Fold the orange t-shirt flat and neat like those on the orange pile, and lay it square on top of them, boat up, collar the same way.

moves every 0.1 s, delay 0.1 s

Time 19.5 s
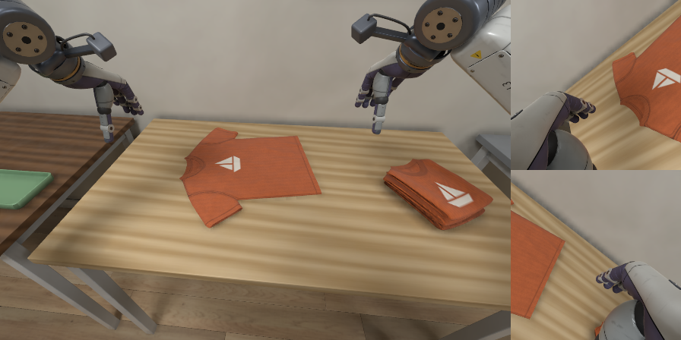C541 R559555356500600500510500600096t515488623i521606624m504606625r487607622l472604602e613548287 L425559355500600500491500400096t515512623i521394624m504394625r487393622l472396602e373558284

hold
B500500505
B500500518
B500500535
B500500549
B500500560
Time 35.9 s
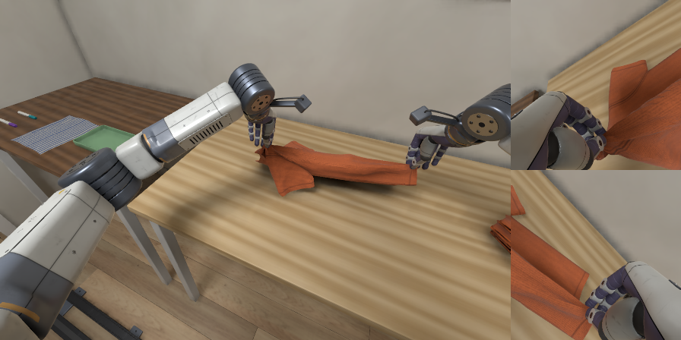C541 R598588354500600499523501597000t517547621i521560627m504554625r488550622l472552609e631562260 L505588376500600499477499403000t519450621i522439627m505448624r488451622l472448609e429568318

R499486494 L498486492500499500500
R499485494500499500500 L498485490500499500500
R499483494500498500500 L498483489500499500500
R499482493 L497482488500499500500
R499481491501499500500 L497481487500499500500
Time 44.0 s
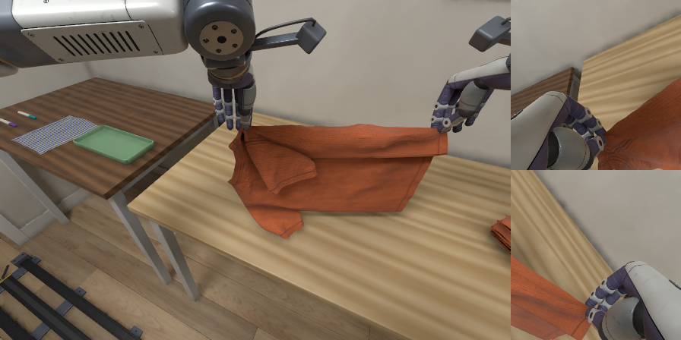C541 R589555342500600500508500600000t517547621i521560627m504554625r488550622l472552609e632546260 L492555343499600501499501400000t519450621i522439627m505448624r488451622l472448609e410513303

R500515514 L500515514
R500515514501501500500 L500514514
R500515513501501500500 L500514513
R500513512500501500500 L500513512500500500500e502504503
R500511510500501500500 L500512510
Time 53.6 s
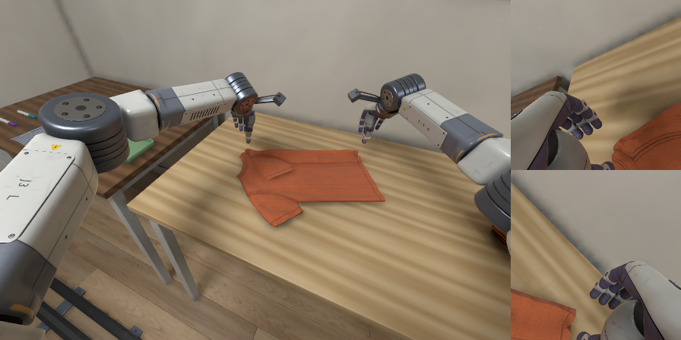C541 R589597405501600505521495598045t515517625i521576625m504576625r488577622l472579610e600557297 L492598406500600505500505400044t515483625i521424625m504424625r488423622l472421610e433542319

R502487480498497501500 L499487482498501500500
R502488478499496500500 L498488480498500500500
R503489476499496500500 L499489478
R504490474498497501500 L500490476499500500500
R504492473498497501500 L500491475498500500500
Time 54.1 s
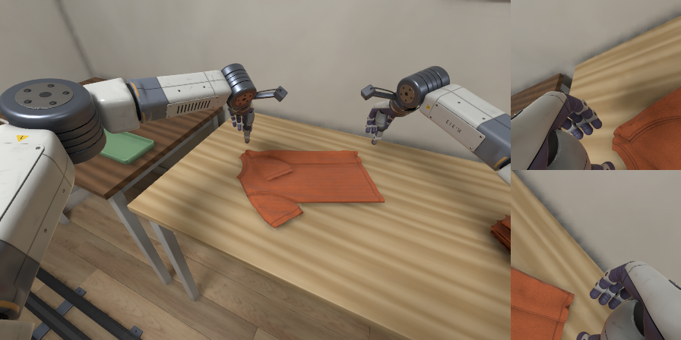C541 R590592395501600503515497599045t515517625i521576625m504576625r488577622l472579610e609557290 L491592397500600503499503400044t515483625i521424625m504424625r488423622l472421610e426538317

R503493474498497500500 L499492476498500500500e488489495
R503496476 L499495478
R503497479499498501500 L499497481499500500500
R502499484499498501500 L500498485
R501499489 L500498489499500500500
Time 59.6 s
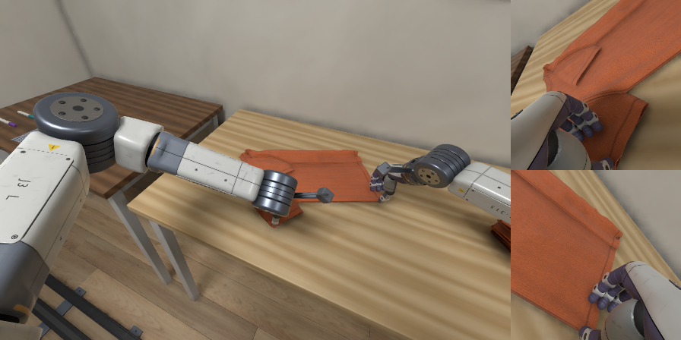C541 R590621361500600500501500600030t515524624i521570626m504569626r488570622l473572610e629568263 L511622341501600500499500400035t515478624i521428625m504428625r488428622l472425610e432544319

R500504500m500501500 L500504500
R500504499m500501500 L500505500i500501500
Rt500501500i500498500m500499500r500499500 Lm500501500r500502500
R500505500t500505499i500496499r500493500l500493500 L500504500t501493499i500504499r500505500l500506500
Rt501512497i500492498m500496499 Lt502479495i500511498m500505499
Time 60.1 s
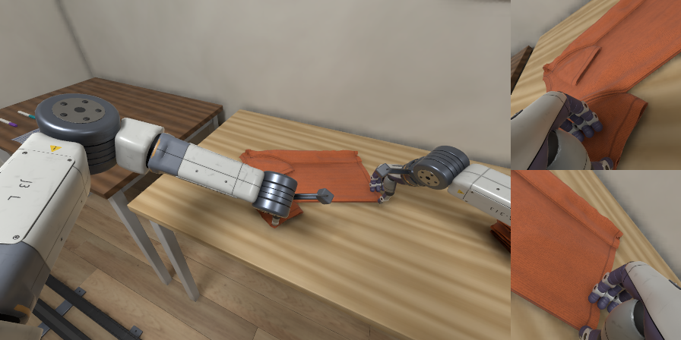C541 R590622361500600501501499600029t515525624i521569626m504569625r488570622l473572610e630568263 L511622342501600501499501400035t515478624i521428625m504429625r488429622l472425610e432545320

Rt502518495i500489497m500495499r500494500l500494500 Lt504466488i500518495m500509497
Rt501513496i500492498 L500503500t503470488i500517495m500510497r500503500l500503500
Rt502517494i499490497m500495499r500498500l500498500 Lt502480491i499513496m500509498r500504500l500504500
R500504499m500496499r500498500l500497500 L500502500t500492497i499508498m500504500r500505500l500505500
Rt500506499i500495499m500497500r500497500 L500503500t499499500i500506499m500501501r500505500l501505500
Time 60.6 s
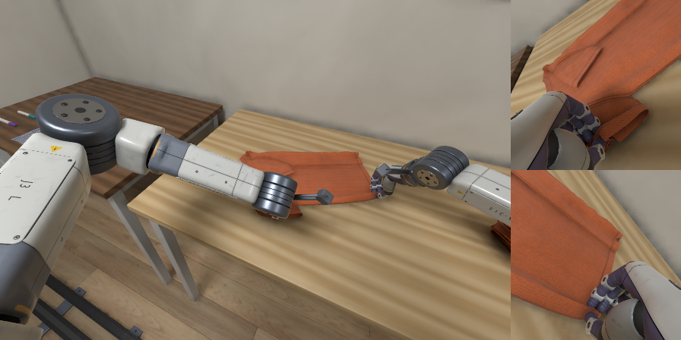C541 R590622361500600501501499600004t517542620i521559623m504563623r488562622l473565610e629568263 L511623341501600500499500400000t517454618i521439623m504439622r488435622l472432610e432545320

Rt500500501i500497500m500500501r500497500l500497500 Lt499503502i500504500m500499502r500504500l501505500
R500505500t499497502i500498501r500497500l500497500 Lt499505503i500503500r500503500
Rt499495502r500497500 L500504500t499507504i500501501r500503500
Ri500500501m500501501r500499500 Lt499506503i500500501m500498501r500501500
Rt499494502i501503501m500502502r500503500l500503500 Lt499508502i500497501m500497501r500497500l499497500
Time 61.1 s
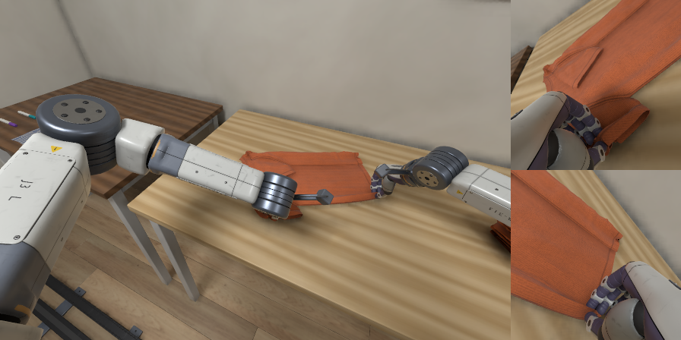C541 R590622361500600501501499600004t516540622i520558624m504560623r488558622l473560610e629568263 L511622342501600501499501400005t516460622i521441624m504440624r488441622l473439610e432545320

R501505499t499492502i501505501m500503502r500506500l500506500 Lt499510502i500495501m500495501r500494500l500494500
Rt499492502i501506501r500506500 L500504500t500510502i500494501m500495501r500494500l500494500
Ri500506501m500504501 Lt500509502i501494502m500495502
Rt500499500i500504501m500502501r500499500l500500499 Lt500506502m500497502r500500499l500501500
Rt500501500i500502501m500501501r500499500 L500504501t500498500i500499501m500499501r500505500l500505500
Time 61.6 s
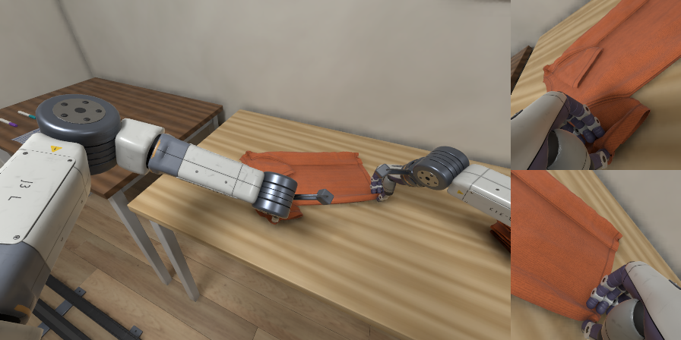C541 R590622361500600501501499600015t515531624i521561624m504562624r488564622l473565610e630568263 L511622342501600501499501400017t515468624i521437625m504436625r488435622l473433610e432545320

Rt501505499i500501500r500494500l500495500 Lt501488497i500504499m500502500
Rt501512497i500497499m500499500 Lt502482494i500508497m500504498r500504500
Rt502517494i500494498m500497499 Lt502487496i500507498m500503499l500502500
R500505500t503524489i499488496m500495498 L500503500t502485494i499509497m500504499r500501500
Rt504526487i499486495m500493498l500499500 Lt502481491i499511496m500505499
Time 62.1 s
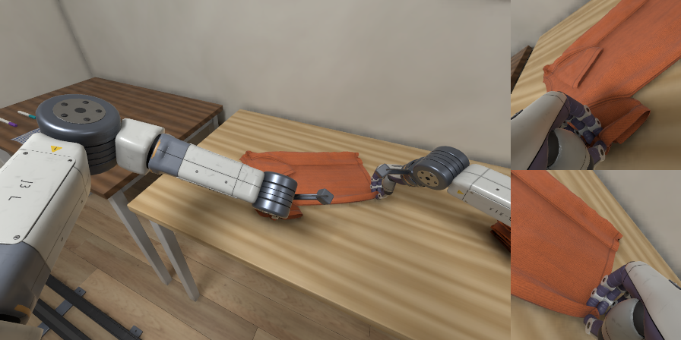C541 R590622361500600501501499600001t516543621i521558624m504560624r488558622l473560609e630568263 L511622342501600501499501400002t516457621i521441624m504439623r488440621l473438610e432545320

Rt505529483i499482492m500492497 L500503499t504472483i499518493m500508497r500501500l500501500
Rt505530482i499480492m501492497r500499500l500499500 L500504500t505470482i499519492m500508497r500502500l500502500
Ri499479491m501492497r500498500l500498500 Lt504472483r500502500
R501505500t505527484i501480492l500498500 Lt504474485i500519493r500502500l500502500
R501506500t507530482i503478491m500491497r500498500l500498500 Lt505470481i501522491m501507497r500502500l500502500
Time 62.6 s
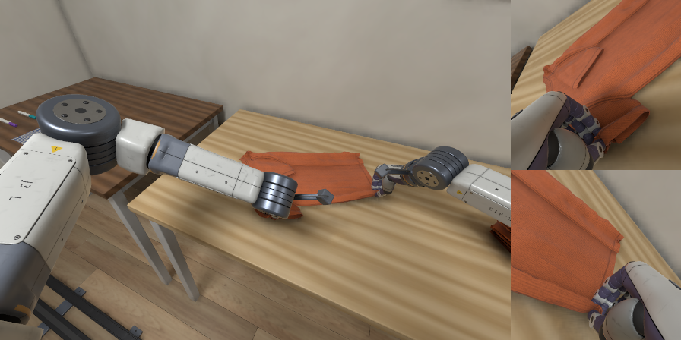C541 R590622361500600501501499600000t514545620i516559624m504557623r488557622l472559609e629568263 L511622342501600501499501400000t515455620i519440624m504444623r488442622l472441610e432545320

Rt507531481i502477491l500498500 Lt505469480i500523490
Rt505531480i496477490m500490496r500498500 Lt505470480m500508497r500502500l500502500
R500505499t503531480i491480491m501490495r500498500l500498500 Lt504470481i492519492m500509497
Rt504531480r500498500l500498500 Li494521491
Ri494477489 Lr500501500
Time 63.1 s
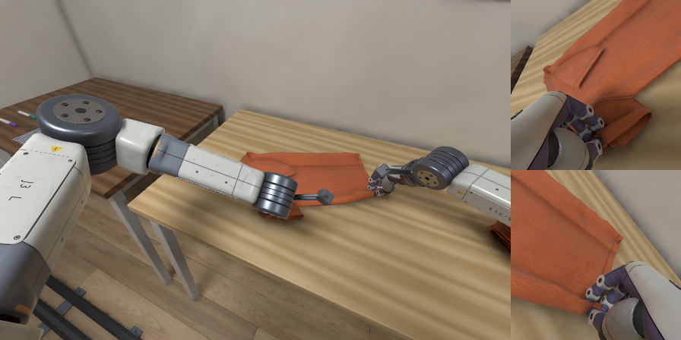C541 R590622361500600501501499600000t514549620i523558625m503557624r488554622l472556609e630568263 L511622342501600501499501400000t516451620i526443624m504443623r488445622l472443610e432545320

Rm502488495 Lt506469480i494522490m501510496r500502500l500502500
Rr500499500
Ri497475488 Li495523489m501511495
Li496524489r500501500
hold
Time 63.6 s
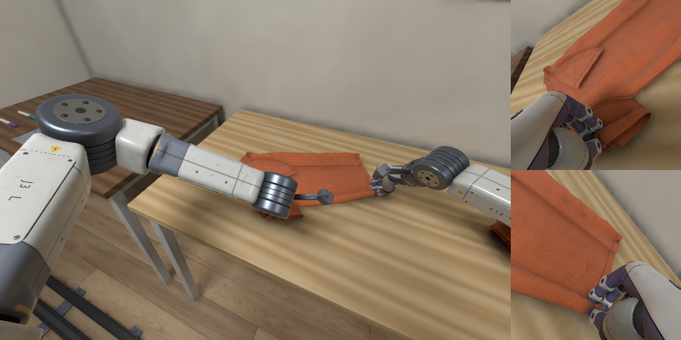C541 R590622361500600501501499600000t515549620i524559625m504558625r488552622l472555609e630568263 L511622342501600501499501400000t515451620i524442625m504443624r488447622l472445610e432545320

hold
Rl500499500 Lt506469479
R499504500 L499503501
R499502500 L499501501499500501500
R500500501 L500498502i495524489
R500497501 L500494503
R500493501499500500500 L500490503m501512495
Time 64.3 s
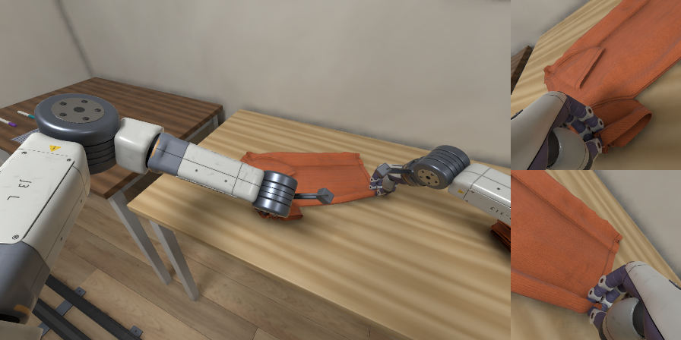C541 R590622361500600500501500600000t516549620i524559625m504557625r488552622l472554609e629568263 L511622341500600500499500400000t515451620i524442625m504443624r488447622l472445610e432545319

R499490500499500500500 L500487504l500501500
R499490501499500500500 L500486505499500501500i496525488r500501500
R500492501 L500485506t507468479
R500493502499500500500 L500485507e499490499
R500493502498500500500 L500485508499500500500e499488498
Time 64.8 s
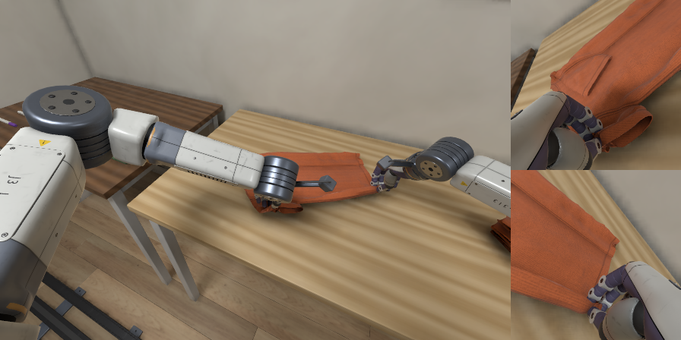C541 R590617361500600499501501600000t516549620i524559625m504557625r488552622l472554609e629566264 L511614344499600499499499400000t514451620i522442625m503443625r488448622l472446610e431540319

R499493503 L501485510498500500500
R500495503499501500500 L501485511498500500500
R501495504499501500500 L500485512
R501496504498501500500 L500486513499500500500
R500496505 L500487513498500500500
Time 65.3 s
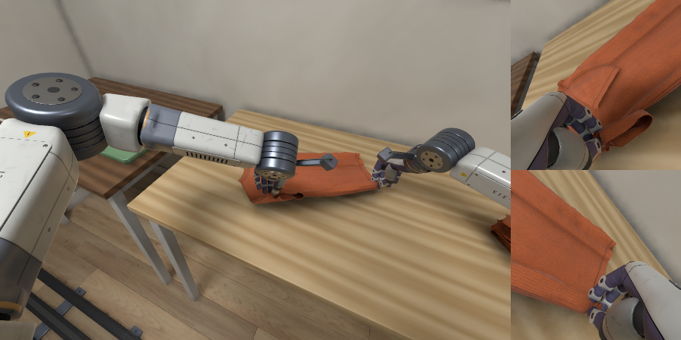C541 R590614362500600496502504600000t516549620i524559625m504557625r488552622l472554609e628565266 L511607349499600497499497400000t514451620i522441626m503443625r488448622l472446610e430537318

R500496505498500500500 L500488514
R500496505498501500500 L500490514498500500500
R500497505498501500500 L501491514498500500500
R500497505498501500500 L501492515498500500500
R500497506497501500500 L500492516498500500500
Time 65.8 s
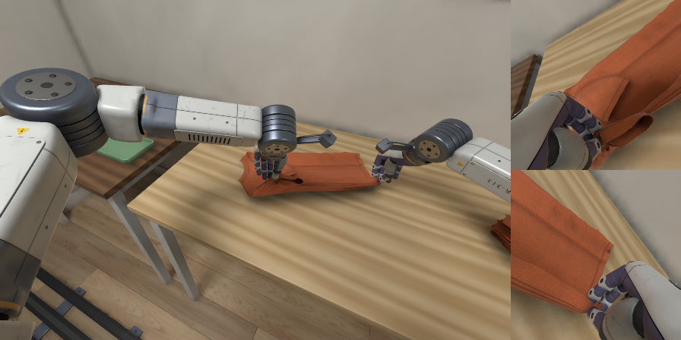C541 R590612365500600492503508600000t516549620i524559625m504557625r488552622l472554609e626564270 L511600357499600493499493400000t514451620i522441626m503443625r488448622l472446610e431535318

R500497507497501500500 L500493517498500500500
R500498507498501500500 L500493518497500500500e506496500
R500499507498501500500 L500494517e507498501
R501499507498501500500 L500495516498500500500e506501501
R500499506498501500500 L500497514498500500500
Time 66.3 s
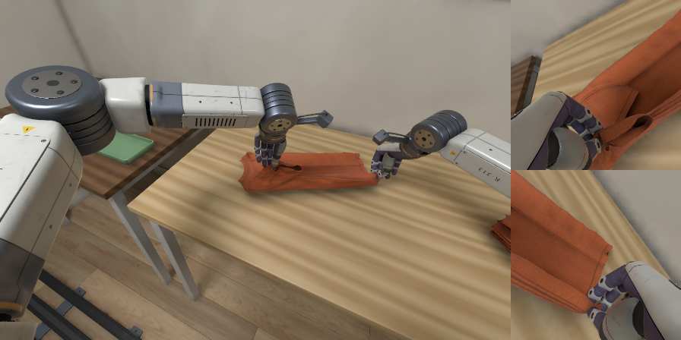C541 R590611368499599488505512599000t516549620i524559625m504557625r488552622l472554609e623564275 L511597366499599488499488401000t514451620i522441626m503443625r488448622l472446610e433535318

R500499505498501500500 L500497512
R500499504 L500498509499500500500
R500499503 L500499506
L500500503
hold
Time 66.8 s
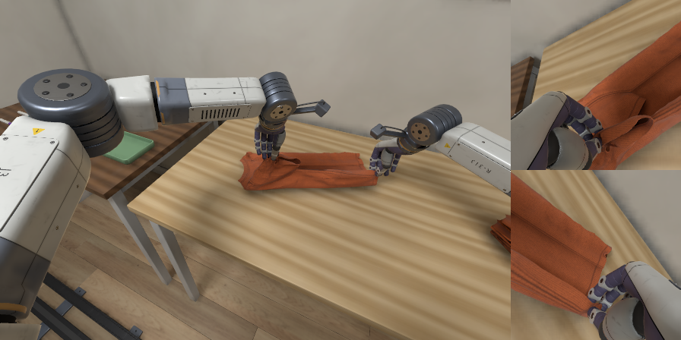C541 R590611371499599485506515599000t516549620i524559625m504557625r488552622l472554609e621563277 L511596371499599485499485401000t514451620i522441626m503443625r488448622l472446610e435536318

hold
L500500500
R500501500499500500500 L500500501
L500501503499500500500
R500501501499500500500 L500502505
R501502502498501500500 L500503507499500500500
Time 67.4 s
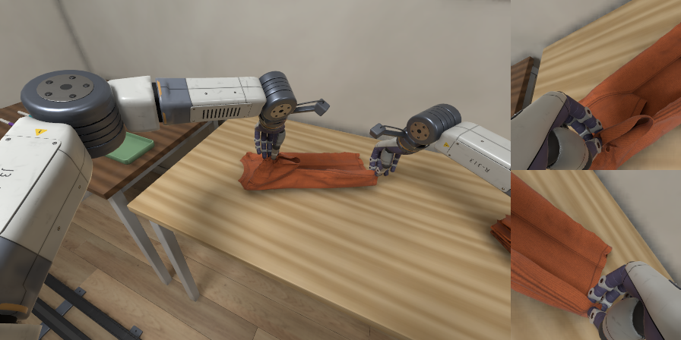C541 R590611371499599484506516599000t516549620i524559625m504557625r488552622l472554609e621563277 L511596372499599485499485401000t514451620i522441626m503443625r488448622l472446610e436537319

R500502503498501500500 L500504510498500500500
R500503503498501500500 L501507512497500500500
R501504503497501500500 L501508514497500499500
R501504503496501500500 L500508514497500499500
R500504504497501500500 L500508514497500500500
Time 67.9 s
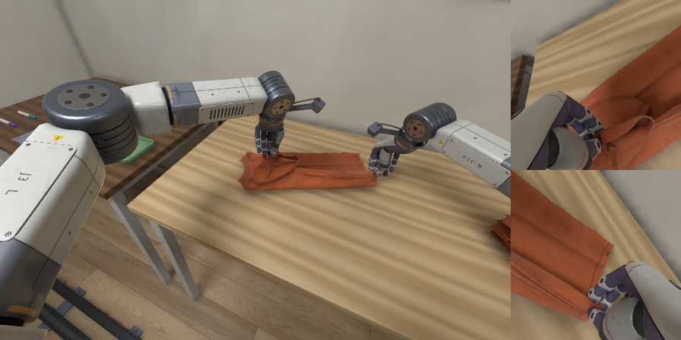C541 R590612372499598479508521597000t516549620i524559625m504557625r488552622l472554609e618563281 L511599379500598480499480402000t514451620i522441626m503443625r488448622l472446610e440541319

R500504503497501501500 L500510514497499500500
R501504503497502501500 L500510513497499500500
R501504503497502500500 L500510512497500500500
R500504503497501500500 L500510512498500500500
R500504502497500500500 L500511512498500500500
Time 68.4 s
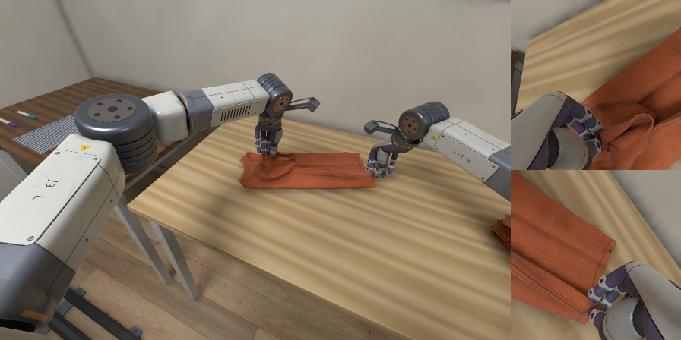C541 R590615374497596474510527596000t516549620i525559625m504557625r488552622l472554609e615564284 L511605385500597474500474403000t514451620i522441626m503443625r488448622l472446610e447546320

R500504502497501500500 L500512511497500500500
R500505502498501500500 L500512511497500500500
R501505502498501500500 L500513510498500500500
R500505502497501500500 L500513510498500500500
R500505502497501500500 L500513510498500500500
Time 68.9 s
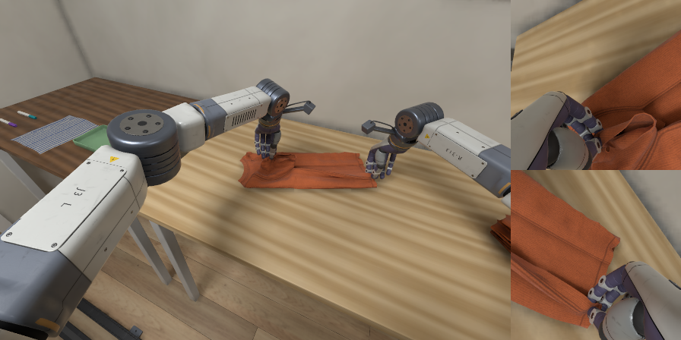C541 R590617374496595469511531594000t516549620i525559625m504557625r488552622l472554609e612564287 L511611391500595469499469405000t514450620i522441626m503443625r488448622l472446610e457552319

R500504502498501500500 L501511509498500500500
R500504501498501501500 L501510507498500500500
R500503500 L500508505
R500502500499500500500 L500506503
L500503502500500500500
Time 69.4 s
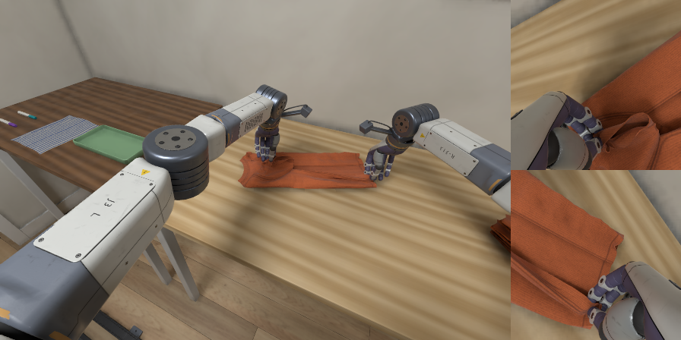C541 R590619375495594466512534593000t516549620i525559625m504557625r488552622l472554609e610565288 L511616394500594466499466406000t514450620i522441626m503443625r488448622l472446610e466556317

L500501501
hold
hold
hold
R500500501503500500500i495475489 L499500501502500501500t507469479
R500500501505500499500t504521488i495481492m500491496r500502500l500502500 L499500501505500501500t506479487i498520491m501509496r500498500l500498500
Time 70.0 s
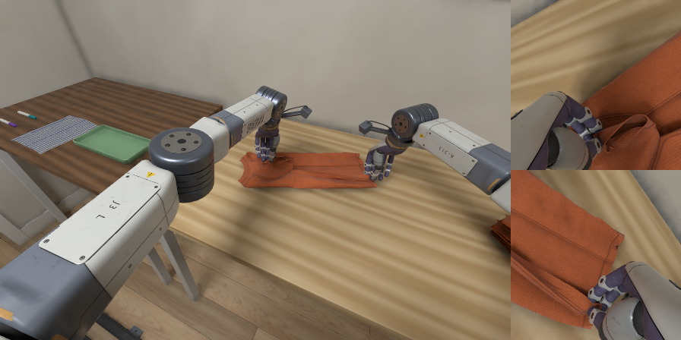C541 R590619375496594466512535593000t516549620i525559625m504557625r488552622l472554609e610565288 L511617394500594466499466406000t514450620i522441626m503443625r488448622l472446610e469557316

R500501501506500499500t501501499i497492497m500498498r500506500l500506500 L500500501506500500500t503499499i499508497m501502499r500494500l500494500
R499501502507499499500t500484504i499502499m500505500r500509500l500507500 L499500502507500499500t502516504i499498500m501496501r500491500l500493500
R499501503507499499500t501480505i500504500m501506501r500509500l500510500 L500500502506500500500t502520504i500495499m501493500r500491500l500491500
R499500504507500499500t501479505i499505500m500506501r500507500 L500500502506500500500t502520504i499496500m501494500
R500500504506500500500t500487502i500506500m500506500r500506500l500508500 L500500503507500500500t500513501i500493500m500493500r500493500l500492500
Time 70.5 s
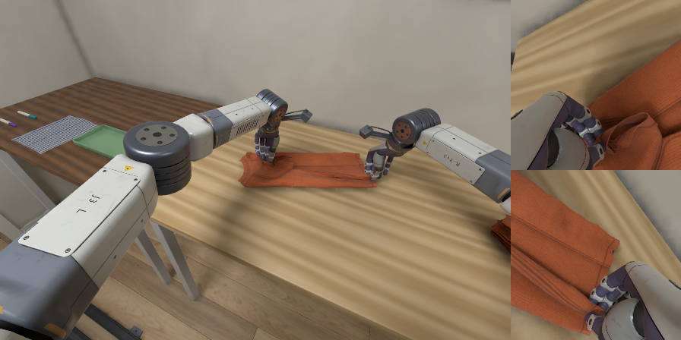C541 R590619377498597478512522597013t515534624i521562625m504562625r488562622l472563609e614566284 L511617396499597477499477403012t515466624i521439625m504438625r488439622l472438610e457555319

R500500504506499500500t500495500i500504500r500505500l500506500 L500500504507500500500t500506500i500495500r500494500l500494500
R499500504507499499500t500497500i500505500m500505500r500506500l500506500 L500500504506500500500t500504500i500494500m500495500r500493500l500493500
R499501504507500499500 L501501504506500500500t500502500
R500501506505500500500 L500501505
R500500508 L500500506503500500500
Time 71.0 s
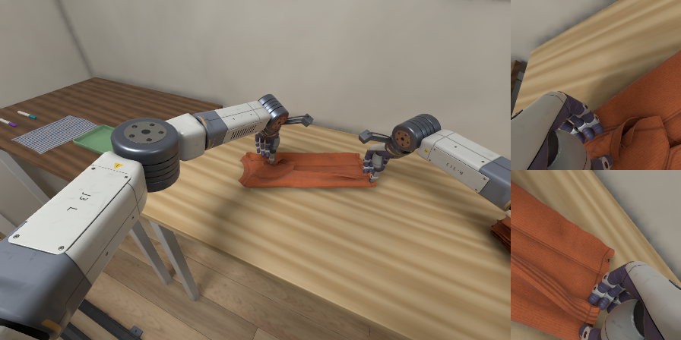C541 R590620379499599490511510599029t515525625i521569625m504569625r488570622l472572609e616567282 L511617398499599489499489401029t515475624i521431625m504431625r488430622l472428610e453555320

R499500509502499500500 L501501508
R499500510502499499500 L501501509502500500500
R500501510502500499500 L502500510502500500500
R500500511502500500500 L502500510502500500500
R500500511502499500500 L501501510502500500500
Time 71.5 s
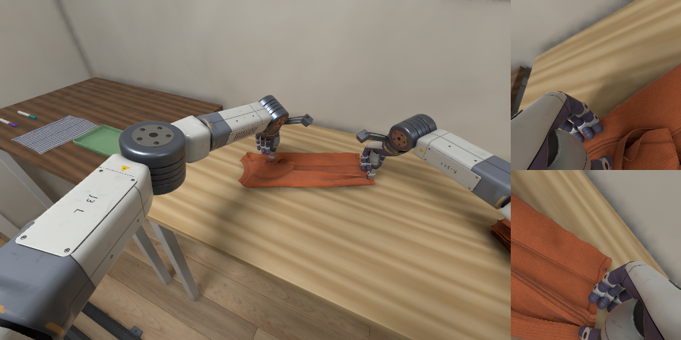C541 R590620385500600493511507599030t515524625i521569625m504569625r488570622l472572609e613568285 L512617403499600493499493400030t515476624i521431625m504431625r488430622l472428610e459557319

R499500510502499500500 L501502509502500500500e511508497
R499500509502500500500 L500501508502500500500e508508497
R500500508502500500500t500498500i500502500m500502500r500502500l500502500 L500500507502500500500t500502500i500498500m500498500r500498500l500498500
R500499506 L499499506
R499498505501499499500t500497500i500503500m500503500r500503500l500503500 L500498505502500500500t500504500i500497500m500496500r500497500l500497500
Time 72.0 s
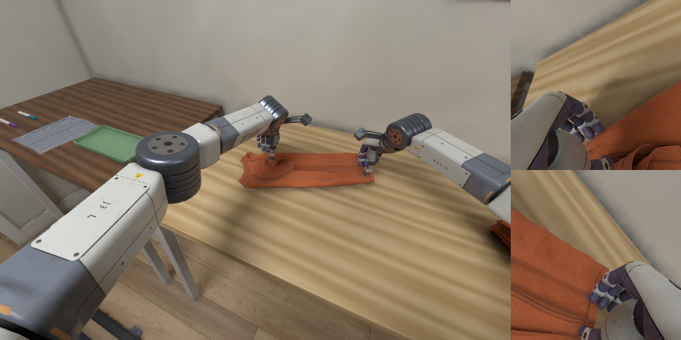C541 R590620390499600496510504599032t515523625i521570625m504570625r488571622l472573609e610568287 L512618408499600496499496400032t515476624i521430625m504430625r488429622l472427610e464560318

R499495505502499499500 L500496505
R500494504t500496500i500504500m500504500r500503500l500504500 L498493505t500504500i500497500m500496500r500497500l500497499
R500492504501500500500i500503500m500503500 L498492504501499500500
R500492503501500500500t500496500i500504500m500504500r500504500l500504500 L499491503502500500500t500504500i500496500m500497500r500496500l500496500
R499492502501499500500 L499492503
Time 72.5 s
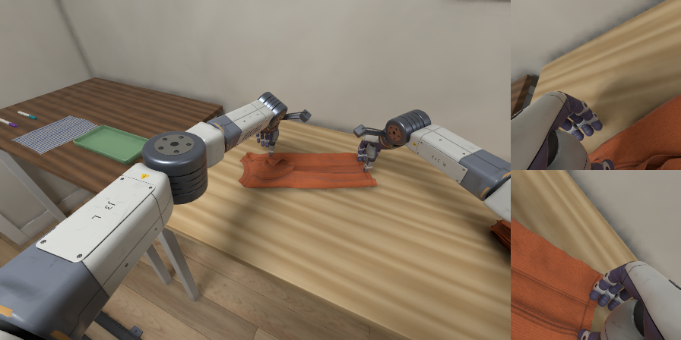C541 R589617392500600499509501600041t515519625i521575625m504575626r488575622l472577609e609567289 L511615410499600498500498400041t515481624i521426625m504425625r488425622l472423609e465559317

R499492502501499500500t500496500i500504500m500504500r500504500l500504500 L499492502501500500500t500504500i500495500m500496500r500495500l501496500
R499491501r500503500 L500492500t500503500i500497500r500497500
R498492501t500495500i500504500m500504500r500504500l500504500 L499492499t500505500i500495500m500495500r500495500l500495500
R498492500i500503500m500503500r500504500l500503500 L498492498i500497500r500497500
R498492500t500495500i500504500m500504500r500505500l500504500 L499492497t500505500i500495500m500495500r500495500l500495500
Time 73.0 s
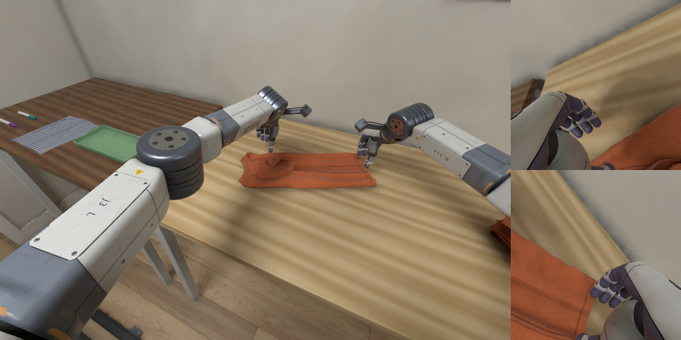C541 R589613393500600500508500600051t515514625i521580625m504580626r488580622l472583610e609565289 L511610411499600500499500400052t515486624i521420625m504420625r488419622l472417609e462556318

R498492499500499500500i500504500m500504500l500503500 L498492495
R498492499t500495500i500505500m500505500r500504500l501504500 L497492494t500505500i500495500m500495500r500495500l500496500
R498492498i500504500r500503500l501502500 L497491494l501499500
R498491498t500495500i500505500m500505500r500505500l501502500 L497491493t500505500i500495500m500495500r500495500l500496499
R498491497l500503499 L496491491i500497500m500497500r500497500
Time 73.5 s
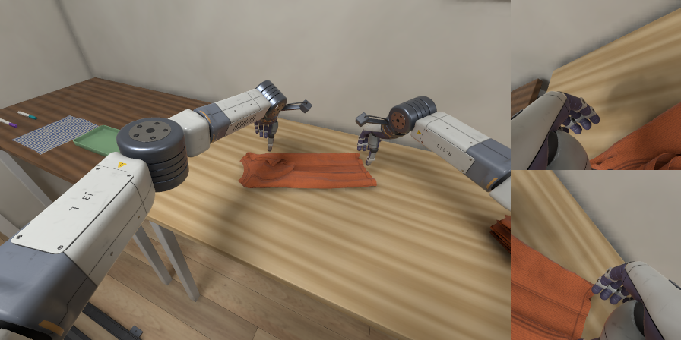C541 R588609392500600500507500600063t515508625i521586625m504586626r488586622l473588609e610564289 L510606408499600500500500400064t515492624i521414625m504414625r488413622l472411609e456554319

R497491497t500495500i500505500m500505500r500505500l500505498 L496491490t500505500i500495500m500495500r500495500l500496499
R497491496500499500500 L495490489i500497500m500497500r500497500l500497499e482489501
R497492496 L496491490e484489500
R498495497 L497495493
R499498499
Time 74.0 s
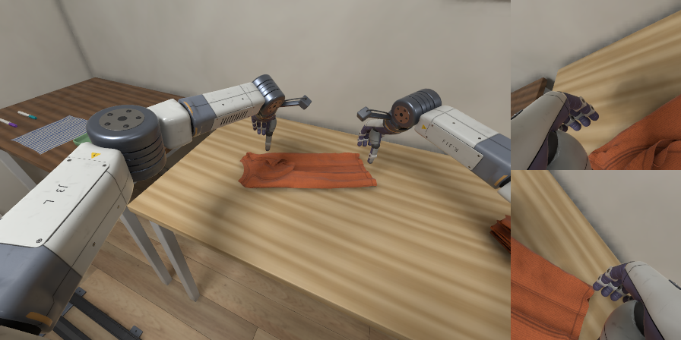C541 R586604390500600500506500600074t515503625i521592625m504592626r488592622l473590609e611562288 L507601403499600500500500400074t515498624i521409625m504409625r487408622l472407608e446549320

L500500500
hold
Rt500498500i500501500m500501500r500502500l499504498 Lt500499500r500501500l500501500
R498501500 L501501497t501494500i500503500m500502500
R496503500t500496500i500503500m500504500r500504500l499506498 L502502494t500495500i500504500m500505500r500504500l500504501
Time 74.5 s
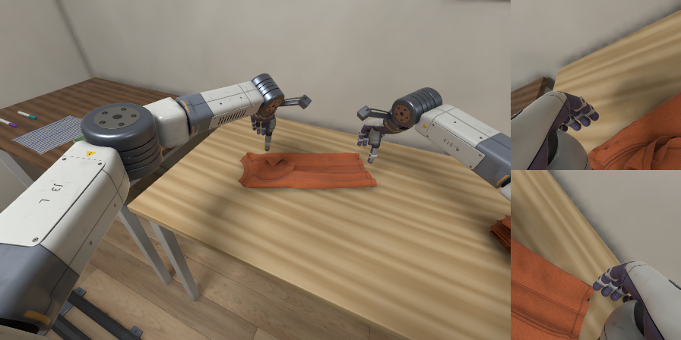C541 R586603390500600500506500600076t515501625i521592625m504592626r487593622l473590609e611562288 L507601402499600500500500400074t515498624i521409625m504409625r487408622l473408608e446549320

R495505501i500503500m500503500 L502504492t501490500i500505500m500503500r500504500
R494507501t500495500i500505500m500505500r500505500l499507497 L503506489t501477498i500513500m500508499r500507500l499503500
R492509501i500504500 L504508487t500497500i500505500m500505500l499501499
R492510500t500495500i500506500m500506500r500506500l500505497 L505509486t500498500i500505500m500505500r500505500l499505499
R493510500 L504510488500500499500i500502500m500504501r500505500
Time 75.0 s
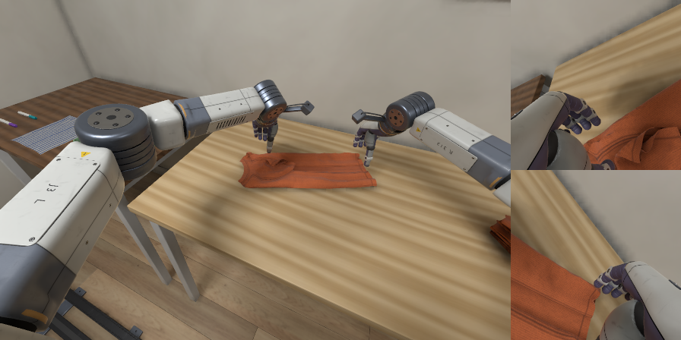C541 R582607391500600500506500600088t515495625i521598625m504598626r487599622l473596606e610563289 L509604396499600500499500400049t515482624i521419626m504417625r488416622l473417611e443549320

R494510500t500495499i500505500m500506500r500505500l499507497 L504511489t500497500i500505500m500505500r500505500l499504498
R494510501500500501500l499506497 L503512490i500505500m500505500r500505500l500500499
R495511501 L503512492t500496500i500505500m500505500r500505500l500504500
R497512500 L502513494t500497500i500505500m500505500r500505500l500504500
R497512500 L502513495t500497500m500505500r500505500l500504500e500504500
